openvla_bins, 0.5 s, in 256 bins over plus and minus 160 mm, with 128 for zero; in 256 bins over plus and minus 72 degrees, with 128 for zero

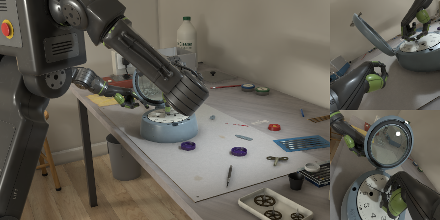R 13 11 1442, -5 93 37, 16 -36 92, 0, tips 17 35 106, 19 55 108, 6 44 69, -10 41 62, -22 40 56. L -128 13 1584, 40 89 22, -87 44 -23, 0, tips 33 -78 94, 29 -110 122, 5 -40 64, -10 -38 59, -22 -37 54. Base. Camera 554, -4 -94 -33

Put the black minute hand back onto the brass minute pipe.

127 129 129 129 125 135 0 128 128 128 128 128 128 128 128 128 128 128 128 128 128 128 128 128 128 128 128 128 0 128 128 128 128 128 128 128 128 128 128 128 128 128 128 128 128 128 128
